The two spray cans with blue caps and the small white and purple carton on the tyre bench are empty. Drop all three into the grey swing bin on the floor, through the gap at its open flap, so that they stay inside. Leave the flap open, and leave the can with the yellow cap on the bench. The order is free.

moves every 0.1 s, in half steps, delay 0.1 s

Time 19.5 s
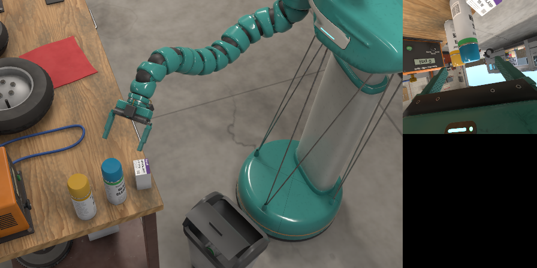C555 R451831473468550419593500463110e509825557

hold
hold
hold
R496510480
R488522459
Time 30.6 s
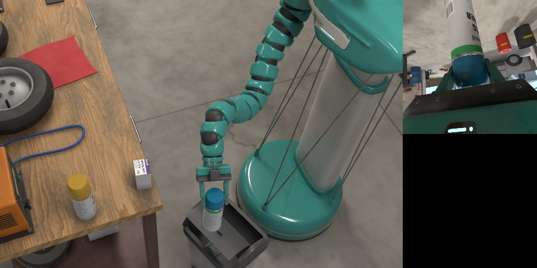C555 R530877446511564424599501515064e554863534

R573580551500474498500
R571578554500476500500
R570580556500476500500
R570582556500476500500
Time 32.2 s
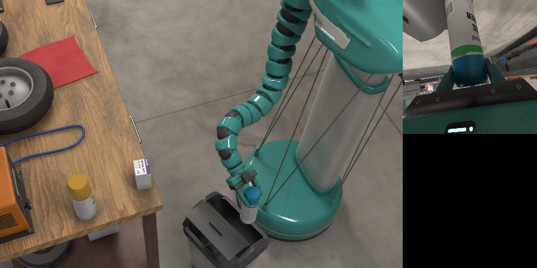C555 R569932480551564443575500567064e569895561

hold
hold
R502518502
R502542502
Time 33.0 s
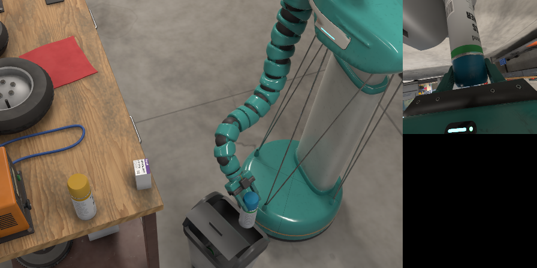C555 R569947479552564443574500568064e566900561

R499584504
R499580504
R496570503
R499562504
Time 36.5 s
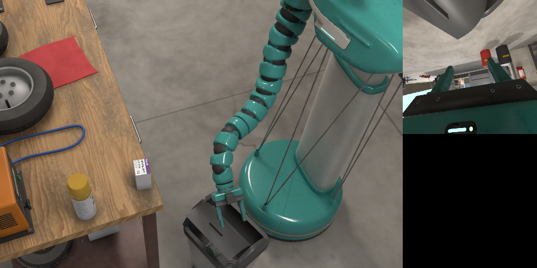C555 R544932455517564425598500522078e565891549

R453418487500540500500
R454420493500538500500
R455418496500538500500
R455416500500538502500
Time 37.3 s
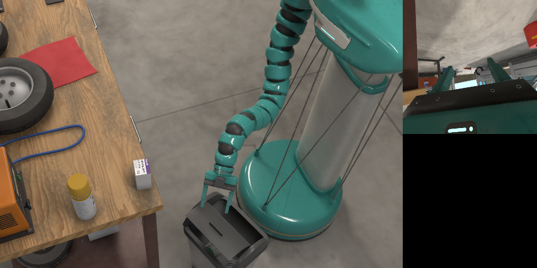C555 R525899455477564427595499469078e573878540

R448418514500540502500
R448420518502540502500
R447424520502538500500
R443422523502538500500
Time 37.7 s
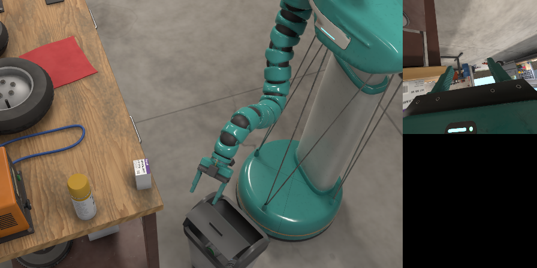C555 R512880458455564438581500441078e573868533

R439424524502540500500
R440426526500540500500
R438426528500538502500
R437430530500538502500
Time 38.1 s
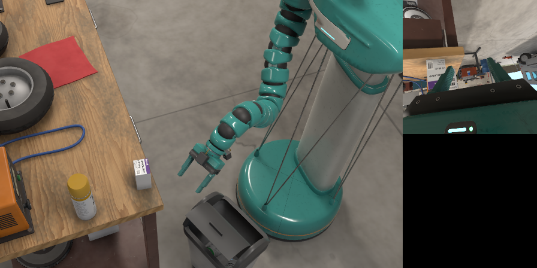C555 R499865464439564453561500421078e567857526

R436436528500538500500
R437448530500538500500
R440460526500538500500
R445476523502536500500
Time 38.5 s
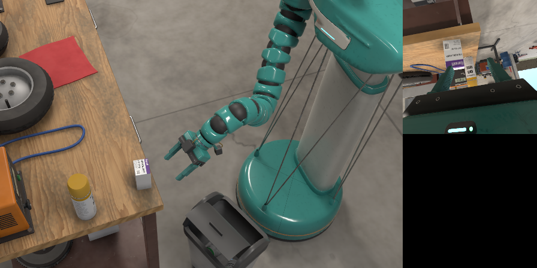C555 R487854469430564469540500408078e560847519

R456488516500528502500
R474502511500518502500
R489504504500510500500
hold
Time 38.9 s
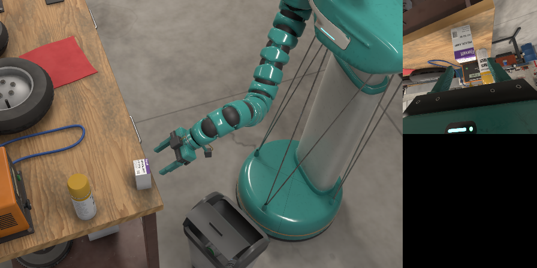C555 R478853472425564483522500403078e556843516

hold
R502498502
hold
hold
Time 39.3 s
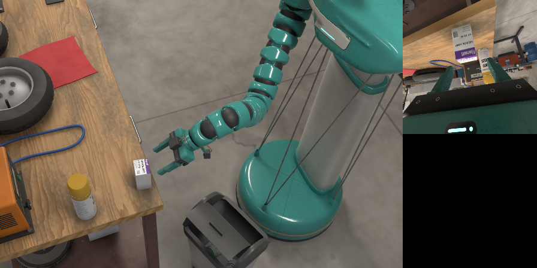C555 R478853472425564484522500402078e556843516

hold
R502498502
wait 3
R487514507
R472530511
R450548505
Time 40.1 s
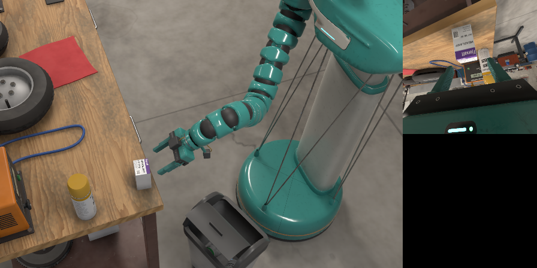C555 R476855473425564484521500402078e554845518

R438554495
R442550493
R456540492498500500500
R468528494
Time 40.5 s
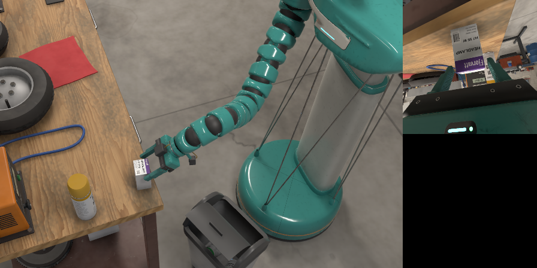C555 R464866472425565485521501402078e545847520

R477522494
R487512498
hold
hold
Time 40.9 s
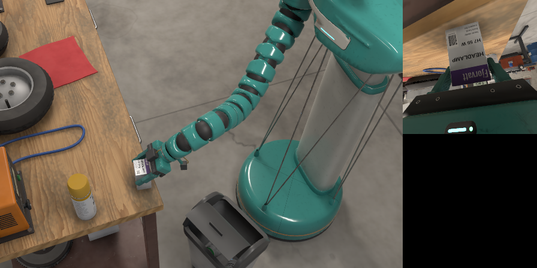C555 R459870471425565484521500402078e542847520

hold
hold
R500498500500500500496
hold
R502498500
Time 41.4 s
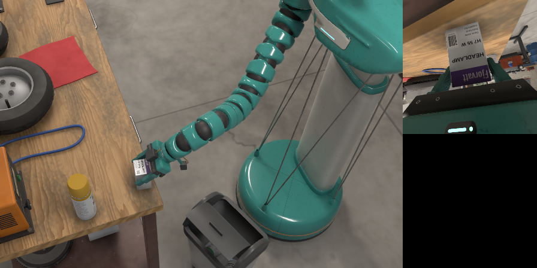C555 R459870471425565484521500402076e542847520

hold
R502498500500500502496
hold
R502500502500500500496
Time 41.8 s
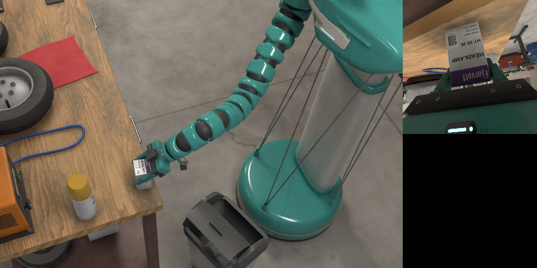C555 R459870471425564484521500402069e542847520

hold
R502498500500500500496
hold
R502498500500500500496
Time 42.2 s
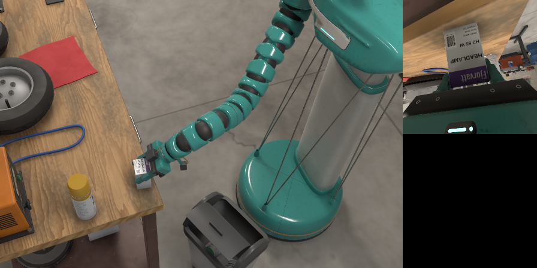C555 R459870470425564484521500402060e542847520

hold
R502498502500500500496
hold
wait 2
R508488499
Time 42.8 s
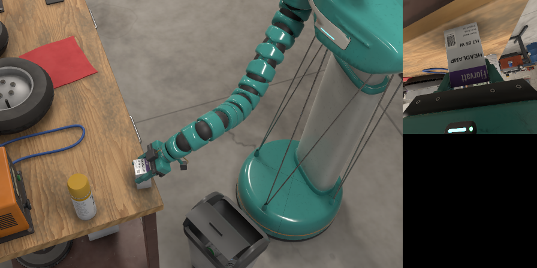C555 R459870471425564484521500402059e542847520

R516468499500498500500
R538450499500496500500
R565444502500494500500
R588460504500492502500
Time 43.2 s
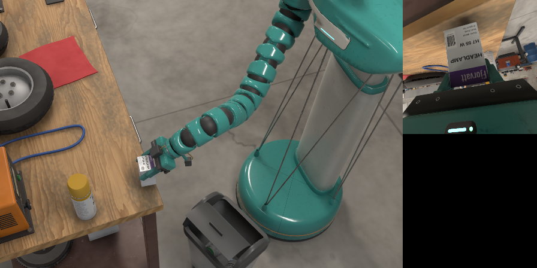C555 R467862470426564481525499403059e547846520

R599492508502492502500
R604524511502490500500
R602544513502490500500
R598554512502488500500
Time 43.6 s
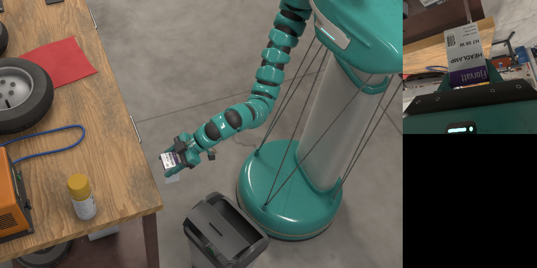C555 R488865473427564475532500405059e564856523

R594560511500486500500
R587572510502482500500
R579576509502480500500
R571586509502478500500
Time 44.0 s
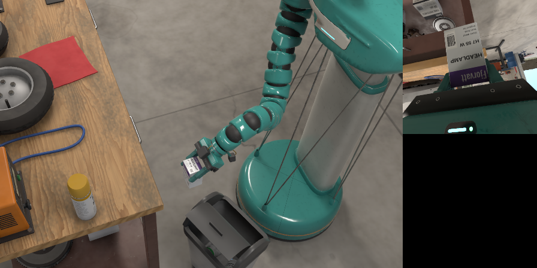C555 R506879475431564466544500410059e579869532

R565592508500478500500
R560594507498480500500
R559598511500484500500
R559596513500486502500
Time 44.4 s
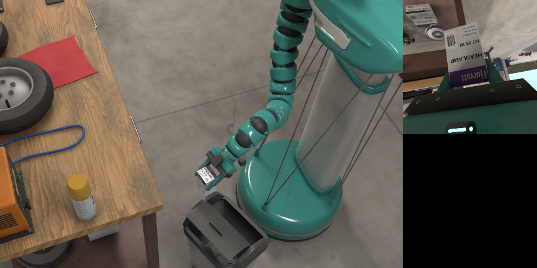C555 R519899477437565457556500417059e589882545

R559592513500488500500
R562594515500490500500
R560590515498492500500
R560592517500494500500
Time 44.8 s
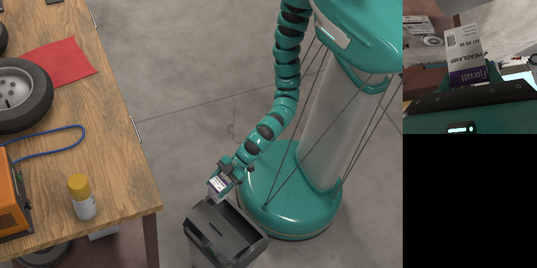C555 R532919480440564452562500422059e598892556

R560590517500494500500
R562592515
R562594517500496500500
R560590515498494500500
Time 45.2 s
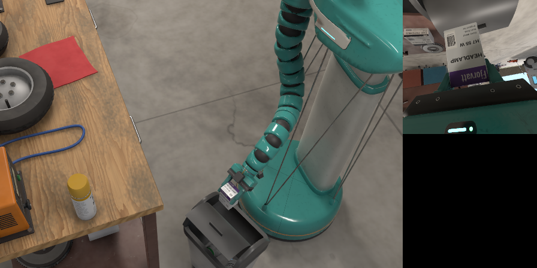C555 R546941484442564450565500424059e607900565

R558590513
R549578511500496500500
R536560507
R521536504500498498500
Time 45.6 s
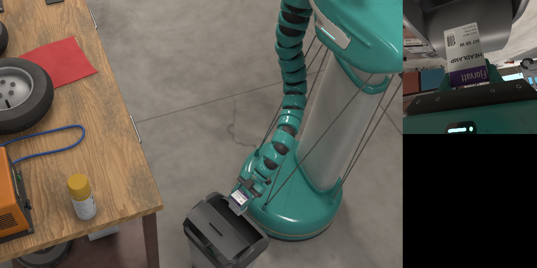C555 R554955486442564449567500425059e611905570

hold
hold
R500500500
hold
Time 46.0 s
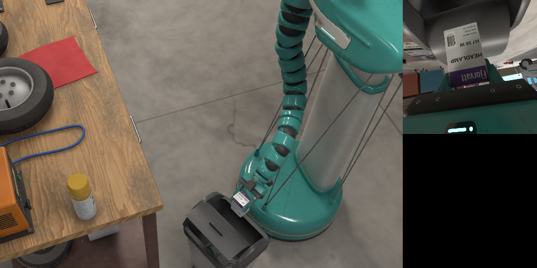C555 R555957486443564448567499426059e611905570

hold
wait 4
R500520500
R500544498
R500564498
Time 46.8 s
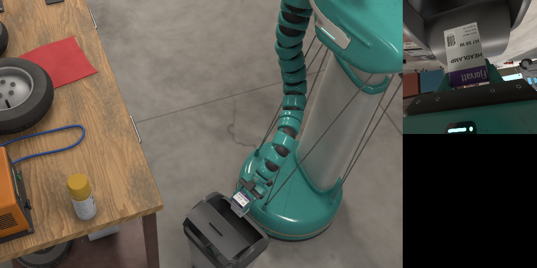C555 R555962486443564448567500426059e610907570

R502578500
R502584498
R504586499502498498500
R504578501
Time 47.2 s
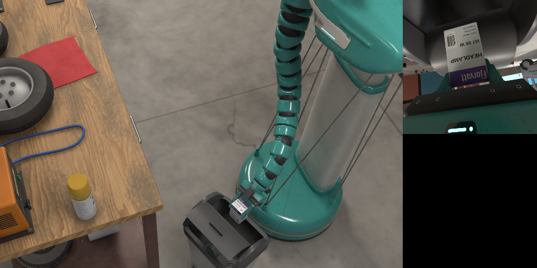C555 R555977486443563448567500426059e603911566

R502568502
R500554502
R500538498
R502522500
